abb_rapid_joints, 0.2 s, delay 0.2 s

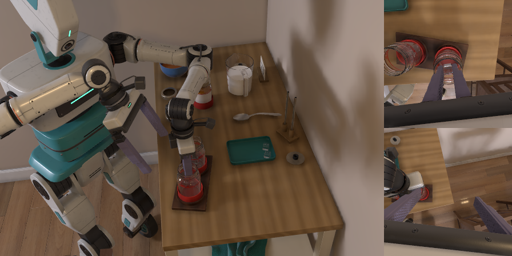R joints 127 26 -96 90 -73 80 -140, 518 -51 372, 38 18 -90, 43 -90 0, 128. L joints 88 26 -83 91 -92 96 -64, 482 96 136, 0 -1 -100, 77 -63 0, 21. Torso joints 350. Base. Camera 1151 -548 1163, -52 53 -67, 76 64 -8
T_ROB_R: MoveAbsJ [126.9,25.9,-96.3,90.3,-72.9,80.4,-139.7], vmax, fine, tool0;
T_ROB_R: g_MoveTo 128.0;
T_ROB_L: MoveAbsJ [87.8,26.0,-83.3,91.0,-91.7,95.5,-64.5], vmax, fine, tool0;
T_ROB_L: g_MoveTo 20.7;
Set_torso [349.6];
Set_base [0.0,0.0,0.0];

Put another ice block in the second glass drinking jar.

T_ROB_L: MoveAbsJ [85.8,26.2,-84.4,91.3,-93.5,93.5,-64.5], vmax, fine, tool0;
T_ROB_L: g_MoveTo 35.7;
Set_base [-0.2,0.0,0.0];
